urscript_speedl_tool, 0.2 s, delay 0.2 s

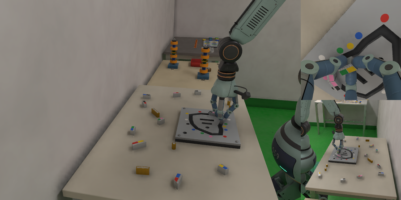R 269 423 822, 3 100 4, -100 3 -6, 12, tips 0 -15 146, 11 6 145, -13 8 146. Base. Camera 484, 0 40 92, 100 0 0

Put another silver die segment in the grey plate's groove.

speedl(in_tool([0.000, 0.000, 0.000, 0.00, 0.00, 0.00]), a=5)
rq_move(254)
set_thumb([0.000, 0.000, 0.000])
set_index([0.000, 0.000, 0.000])
set_middle([0.001, -0.011, -0.001])
set_base([0.000, 0.000, 0.00])
